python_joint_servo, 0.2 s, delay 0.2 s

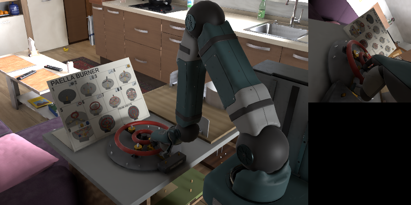R joints 104 39 140 -48 -15, -43 -423 42, -20 -17 -96, -5 -98 19, 4, tips 22 33 108, 19 57 106, 6 46 63. Torso joints 653. Base. Camera 640 236 751, -62 -63 -46, -72 70 1
arm.servo_j([1.823, 0.676, 2.451, -0.839, -0.254])
arm.gripper.move(0.004)
arm.move_thumb(0.022, 0.033, 0.108)
arm.move_index(0.019, 0.057, 0.106)
arm.move_middle(0.006, 0.046, 0.063)
torso.move(0.653)
base.move(0.000, 0.000, 0.000)

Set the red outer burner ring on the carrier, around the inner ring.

arm.servo_j([1.823, 0.676, 2.453, -0.834, -0.286])
arm.gripper.move(0.000)
arm.move_thumb(0.021, 0.051, 0.095)
arm.move_index(0.021, 0.045, 0.102)
base.move(0.000, 0.000, 0.001)
